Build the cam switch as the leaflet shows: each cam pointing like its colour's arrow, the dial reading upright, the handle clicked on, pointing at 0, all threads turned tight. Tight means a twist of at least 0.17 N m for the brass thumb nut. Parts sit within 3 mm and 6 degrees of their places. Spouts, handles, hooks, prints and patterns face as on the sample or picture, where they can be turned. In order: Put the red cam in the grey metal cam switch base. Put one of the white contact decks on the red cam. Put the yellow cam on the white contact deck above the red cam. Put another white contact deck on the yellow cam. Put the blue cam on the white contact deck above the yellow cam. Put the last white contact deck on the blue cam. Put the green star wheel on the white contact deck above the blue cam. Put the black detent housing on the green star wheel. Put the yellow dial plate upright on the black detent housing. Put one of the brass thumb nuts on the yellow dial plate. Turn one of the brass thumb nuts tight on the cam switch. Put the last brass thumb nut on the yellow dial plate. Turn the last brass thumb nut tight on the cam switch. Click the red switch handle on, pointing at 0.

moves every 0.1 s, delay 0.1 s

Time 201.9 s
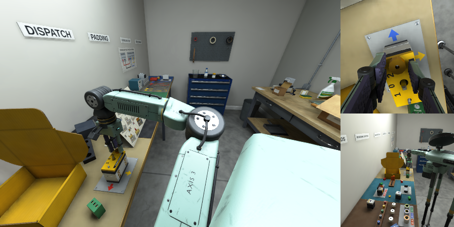C530 R439599343501600500593499463032e523548313

R501501500
R501499500500500500509
R500491499
R500482497500499500500
R499477485500497500500e501500500
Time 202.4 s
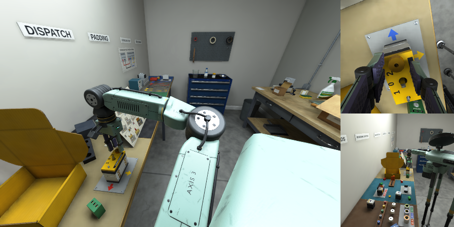C530 R439597343501600499593499463041e523548313

R498475469500494500500e503501499
R496482453500490500500e505497496
R494490442500486500500e505494495
R489498438499481500500e498496499
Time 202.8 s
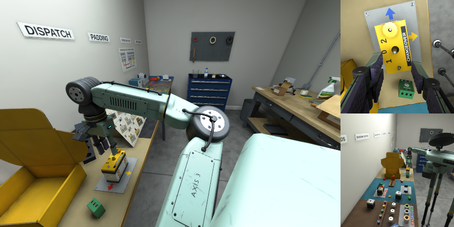C530 R438588328500600500597500474041e524547312

R483502439499478500500e488498505
R477505441499475500500e477499510
R474506440499473500500e468499512
R472507442499472500500e461498513
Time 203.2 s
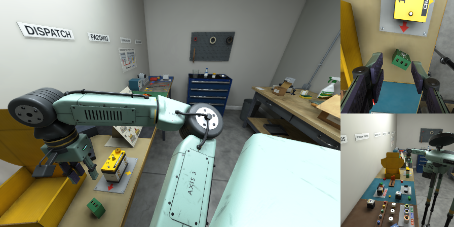C530 R430589301500600501600500508041e520545313

R471508444499471500500e454498513
R469509444499470500500e445504515
R468509443499469500500e434514516
R469509444499470500500
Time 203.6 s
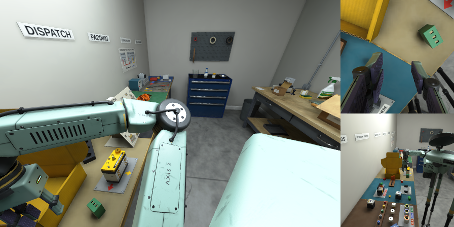C530 R418593277501600501587499549041e500545318

R470509445499472501500
R470509443499473501500
R471509444499474501500
R471509443499475501500e428513482
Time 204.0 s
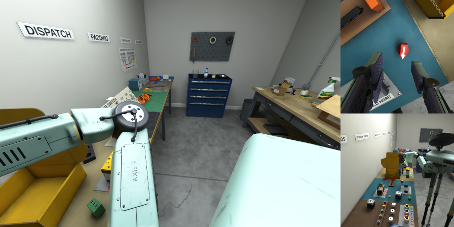C530 R405596253500600500559499581041e471547318

R473508443500477500500e431513477
R474508442500479500500
R476507442499481501500
R477507442499482501500
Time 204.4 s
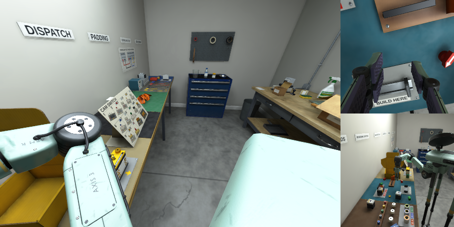C530 R393600224501600501525499597041e435550303

R477507442499483501500e454500456
R476507440499484501500e457500452
R477507440500485501500e461503450
R478510443500486501500e466507450
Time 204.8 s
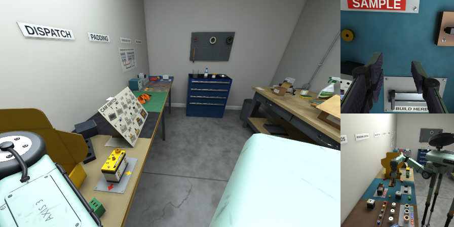C530 R385603202501600501504499600041e420551288

R479515444499486501500e470510450
R484525458499489501500e479514465
R489533473499493501500e485517479
R494531489499497501500e492515492
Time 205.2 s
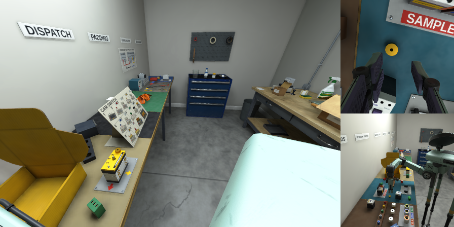C530 R378613180500600501484499599041e406557265

R497523497
R499512501
hold
hold
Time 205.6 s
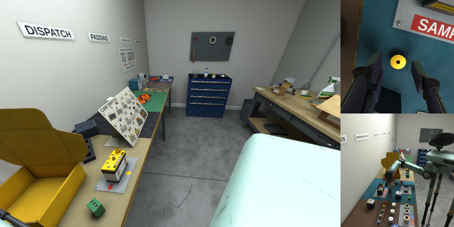C530 R377620179500600500484500599041e405560265

hold
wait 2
R500501500
hold
R500501500
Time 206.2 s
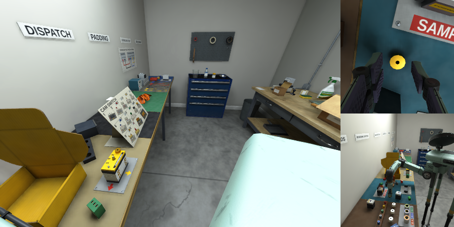C530 R377620179500600500484500599041e405560265

hold
hold
R499505500500503500500
R499510500500505500500
R500512500500504500500
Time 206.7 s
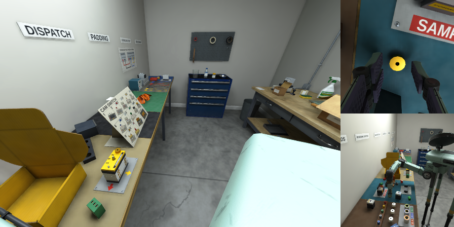C530 R376621179500600500487500599041e405560265

R500511500500502500500
R500507500
hold
hold
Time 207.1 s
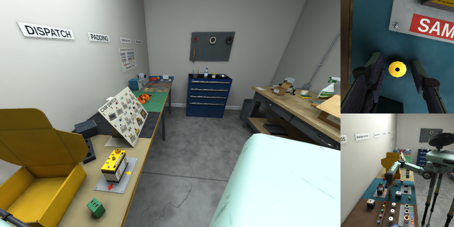C530 R377625179500600500490500599041e404562265

R500500500500500500479
hold
hold
hold
hold
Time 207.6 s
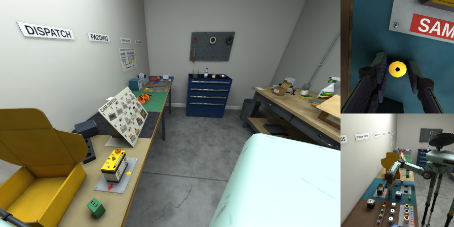C530 R377625179500600500490500599026e404562265

hold
hold
hold
R499491500
R500480500
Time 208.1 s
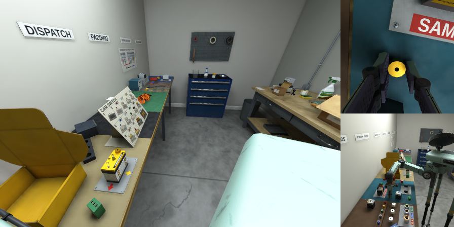C530 R377625179500600500490500599023e404562265

R501466501e505482499
R503457505500498500500e508477502
R508456519500493500500e513480516
R515462536500487500500e518486531
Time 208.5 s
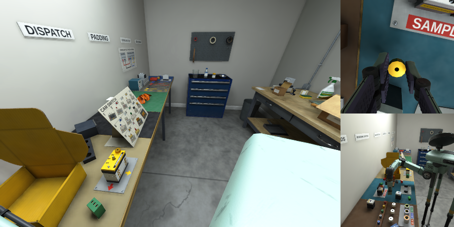C530 R377609181499600500487500599023e408554268

R520476549501482499500e522496544
R523489555501479499500e526504549
R525495558501477499500e530510552
R526496558501478499500e533514550
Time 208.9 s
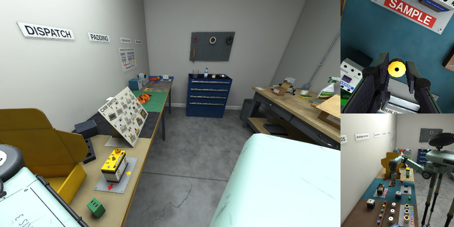C530 R386600202499600500461500592023e419554289

R525496558501478499500e536515547
R525497558501478499500e546504545
R525496558501478499500e554497542
R525496559501477499500e559498539
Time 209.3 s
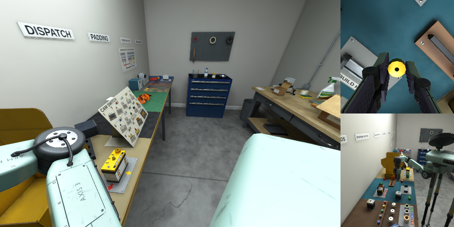C530 R395599224499600500436500577023e432558304

R525496558501477499500e563496533
R525496558501478499500e567495527
R526495558500478499500e569496521
R526495559500478499500e570497515
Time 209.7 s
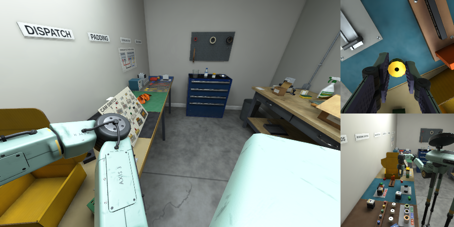C530 R405596249499600500415499552023e459556319

R525496558501478499500e568495508
R525496559501477500500e567496502
R524495557501478500500e562496497
R525495558501478499500e555501495
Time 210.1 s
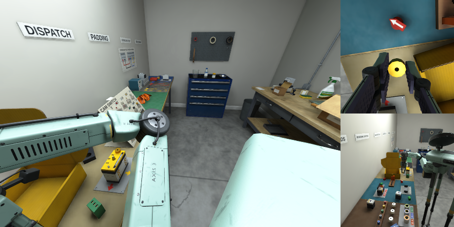C530 R416595274499600500402499521023e489555324

R525496559501478499500e550502492
R525496558500478500500e546497488
R525495559500477500500e541496487
R524495556501478500500e531498488
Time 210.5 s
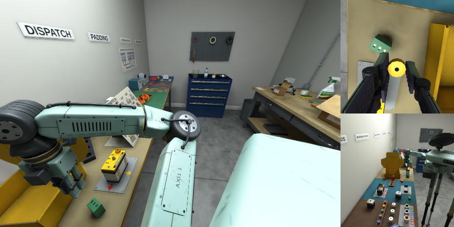C530 R427592299500600499401500488023e511555320

R521500549501481500500e523501491
R517504541501484500500e518497491
R510510525501490500500e511499495
R505514513
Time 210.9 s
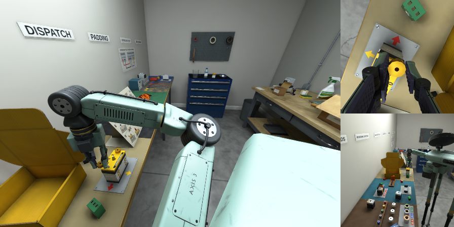C530 R435592320499600499408499461023e523555316

R501510504501499500500
hold
hold
hold
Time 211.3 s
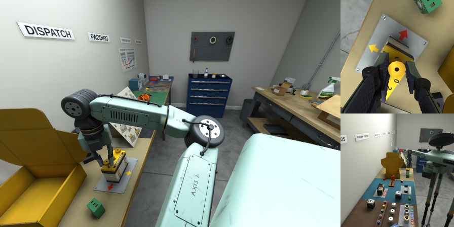C530 R437596324499600500410500457023e524557316

hold
R499504499
R499508499
R500508499
R500506500
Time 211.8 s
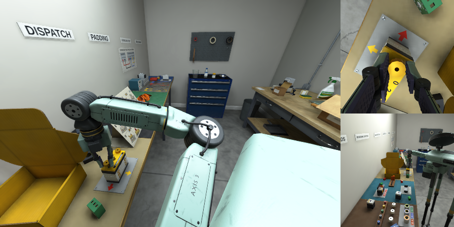C530 R437598323500600500410500457023e524558316

R500505500
R500505500
R500503500
hold
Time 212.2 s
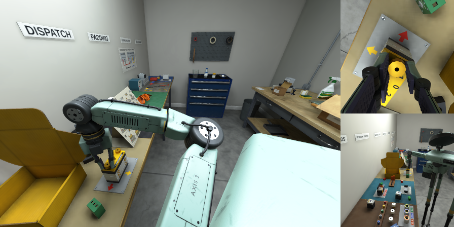C530 R437600323500600501410500457023e525559316

hold
R500501500499522500500e501489496
R500501500499543500500
R500501500500551500500e502478490
R500501500500553500500
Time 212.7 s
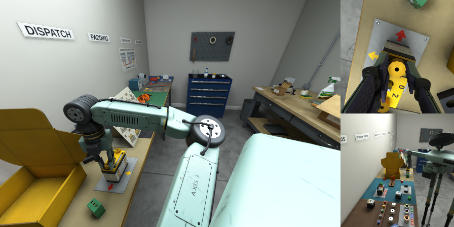C530 R437600324500600500401500487023e525555315

R500501500500553500500e500490496
R499501499500553500500
R499501499500553500500e500500500
R499501499500552500500e500503501
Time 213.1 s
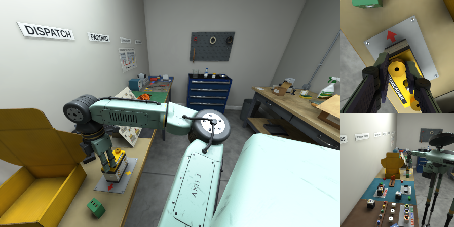C530 R437600323500600500421500562023e526549312

R499501499500552500500e500504502
R499501499500552501500e501501500
R499501499500552501500e501502501
R499501499500553501500e500499500
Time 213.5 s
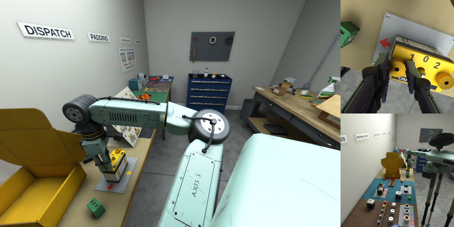C530 R437600323500600500487500599023e526550312

R499501500500552500500e500501501
R499501500500553500500e500498499
R499501500500552501500e500501500
R499501500500552501500e500499499
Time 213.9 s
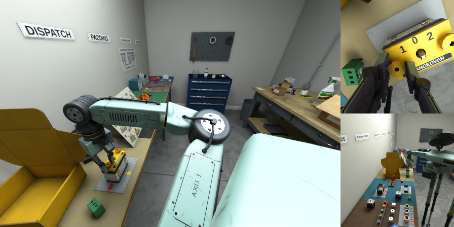C530 R437600324500600500569500573023e526549312

R498501500500553501500e500502501
R498501500500553500500e499505503
R499501500500553501500e500503501
R499501500500552501500e501502500
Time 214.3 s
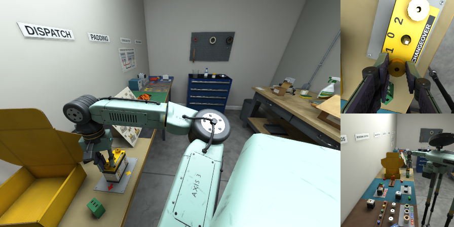C530 R437600323501600500599499512023e525550313

R499501500500553500500e500499500
R499500500500553500500e499501501
R499500500501552500500e500499500
R499501500500545500510
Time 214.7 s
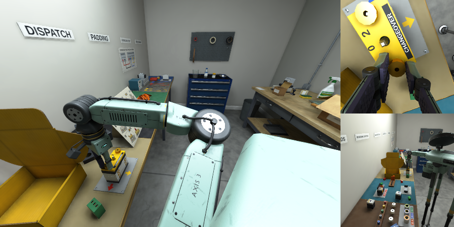C530 R437600323500600500579500439023e526550313

R499500500500510501507
R500500501500470500500
R500500501500451500500e498520509
R499500500500447500500
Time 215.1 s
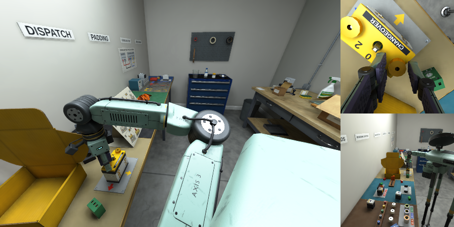C530 R437600323500600500575500434031e525554314

R500500500500447500500e497520509
R500500500500447500500e499506503
R500501500500447500500e500501501
R500500499501446500500e501496498
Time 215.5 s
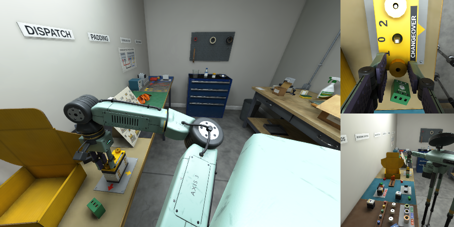C530 R436600323500600500600500506031e525559316

R500500500500446500500e500501500
R501500500500448499500e500500500
R500500500500447500500e499502501
R500500500500447500500e500497499
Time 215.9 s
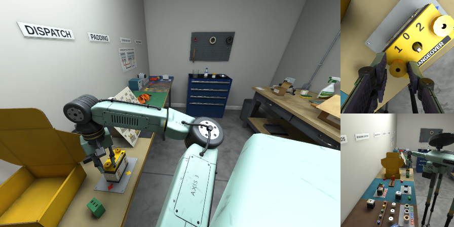C530 R437600323500600500573500569031e525558316

R500500500500448500500e500499500
R500500500500447500500e500498499
R500500500500447500500e500500500
R500500500500446500500e499504502
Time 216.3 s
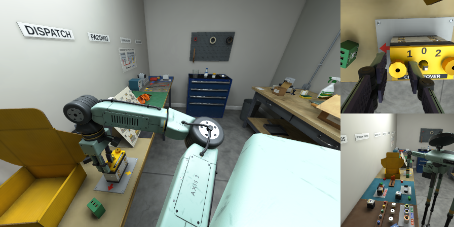C530 R437600323500600500492500600031e525558316

R500500500500448500500e500500500
R500501500500447500500e500500500
R500500500501447500500e501497499
R500500500500448500500e498504502
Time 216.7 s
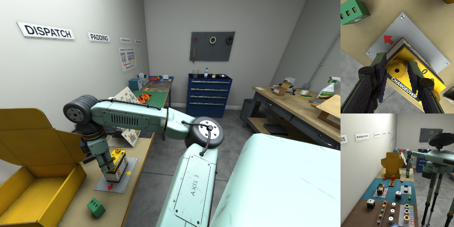C530 R437600323500600500431500572031e525558316

R500500500500448500500e500500500
R500500500500447500500e500501500
R500499500500448500500e501496498
R500500500500454500489e500499500
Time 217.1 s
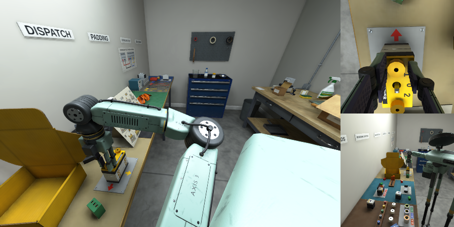C530 R437600323500600500400500493031e525558316

R500500500500490500500
R500500500500530500500e502486494
R500500500500549500500e503477490
R500500500500553500500
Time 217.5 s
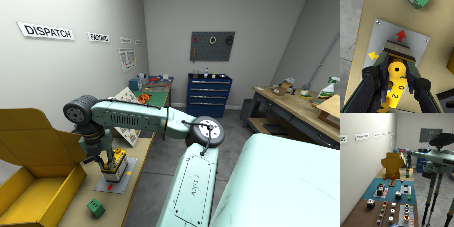C530 R437600323500600500400500495024e525553314

R499500500500554500500e501487494
R499500500500553500500e500493497
R499500500500552500500e500502501
R499500500500553500500
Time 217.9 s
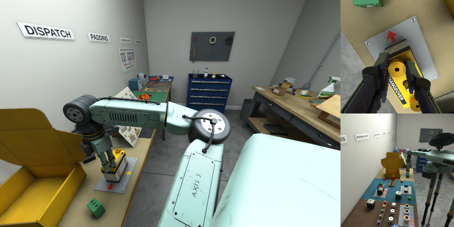C530 R437600324500600500420500560023e526549312

R499500500500553500500e500502501
R499500499500554501500
R499500500500553501500e500503501
R499500500500552500500
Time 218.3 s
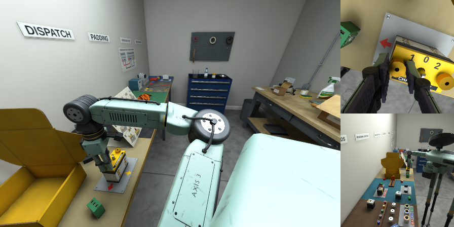C530 R437600323500600500496500600023e526549312

R499500500500553500500e499501501
R499500500500553500500e500502501
R499500500500552500500e500504502
R499500500501553500500e500500500
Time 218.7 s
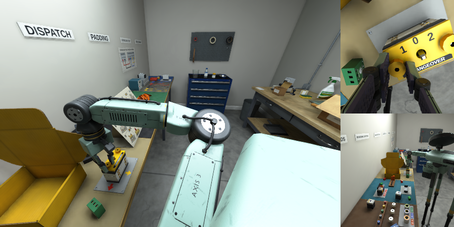C530 R437600323500600500561500580023e526550312

R499500500501553500500e500501501
R499500500500552500500e500498499
R499500500500553501500e500500500
R499500500501553500500e500498499
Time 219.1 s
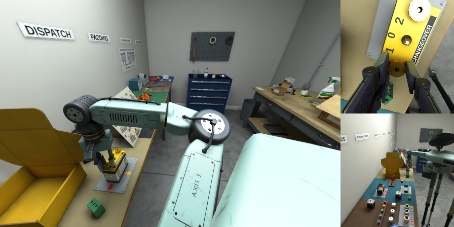C530 R437600323500600500599500513023e526550312

R499500500500553500500e500501501
R499500500500552501500e500505502
R499500500500553501500e500502501
R499500500500550500500
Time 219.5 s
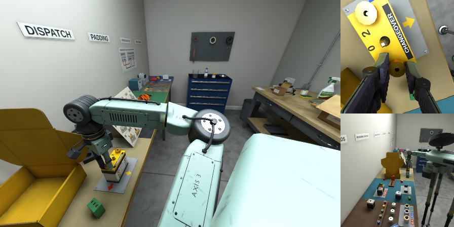C530 R437600323500600500579500439023e526550313

R499500500500531500500
R499500500501511500500
hold
hold
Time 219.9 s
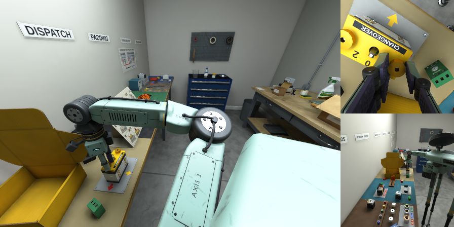C530 R437601323500600500542500409023e526548312

R499499500500478501510
R499499500500456501507
R499500500500447500500e498522510
R500500500500447500500
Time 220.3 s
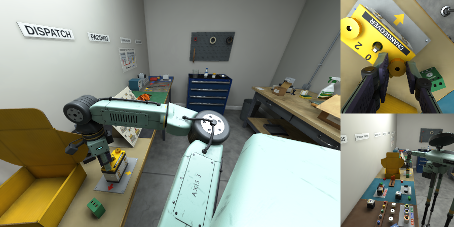C530 R437600323500600500568500427028e526552314

R500500500500447500500e497519508
R500500500500447500500e499504502
R500500500500447499500e499501501
R501500500500448500500e500497499
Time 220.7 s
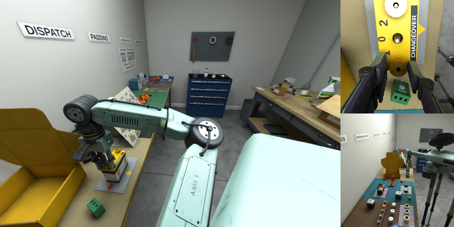C530 R436600323500600500600500496030e525558316

R500501501500448500500e500500500
R500500500501448500500e500500500
R500500500500449500500e500502501
R500500500500447500500e500498499
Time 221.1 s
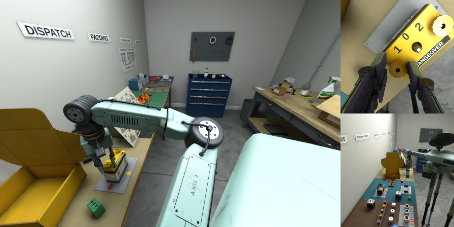C530 R436600323500600500574500568030e525558316

R500500500500447500500e500499500
R500500500500447500500e500497499
R500500500500448500500e500499500
R500500500500448500500e500503501
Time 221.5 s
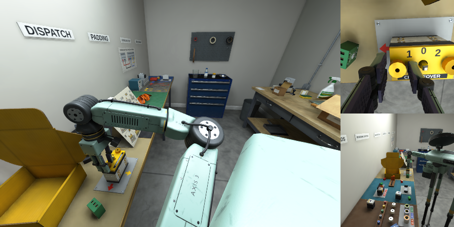C530 R436600323500600500504500600030e525558316

R500500500500448500500e500500500
R500500500500448500500e500500500
R500500500501447500500e500498499
R500500500501447500500e499504502
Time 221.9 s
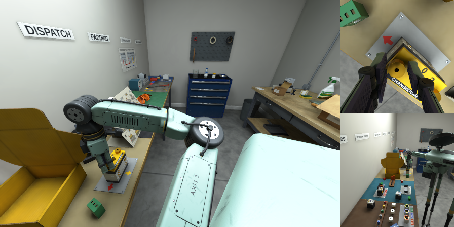C530 R437600323500600500433500574030e525558316

R501500500500447500500e500499500
R500500500500447500500e500501500
R500500500500447500500e500495498
R500500500500455500490e500498500
